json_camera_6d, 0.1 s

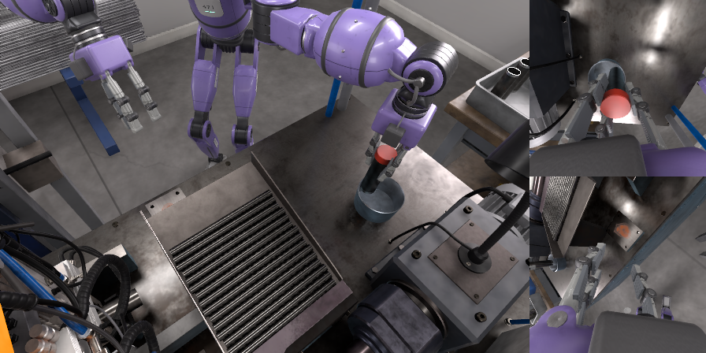R -289 -129 737, 33 83 45, -78 -3 62, 56. L 260 -35 745, -4 57 82, -83 -47 29, 32. Camera 775, 3 -57 -82
{"right": {"position": [-0.289, -0.129, 0.737], "rotation": [-0.529, 0.561, -0.637, -0.782, -0.029, 0.623], "gripper": 0.056}, "left": {"position": [0.260, -0.035, 0.745], "rotation": [-0.553, 0.674, -0.490, -0.832, -0.474, 0.288], "gripper": 0.032}}

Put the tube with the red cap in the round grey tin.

{"right": {"position": [-0.289, -0.129, 0.737], "rotation": [-0.529, 0.561, -0.637, -0.782, -0.030, 0.623], "gripper": 0.056}, "left": {"position": [0.292, -0.033, 0.748], "rotation": [-0.498, 0.702, -0.508, -0.866, -0.423, 0.265], "gripper": 0.000}}
